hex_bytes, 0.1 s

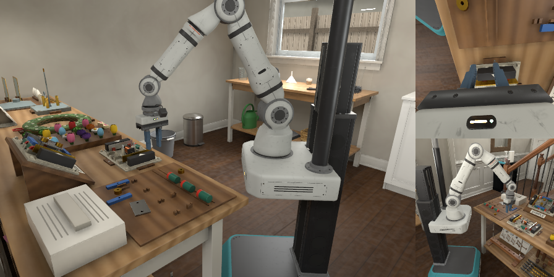R -204 375 993, 0 100 0, -74 0 -67, 34. Base. Camera 459, 0 33 94, 100 0 0

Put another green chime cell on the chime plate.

967839800800800800B07800800800
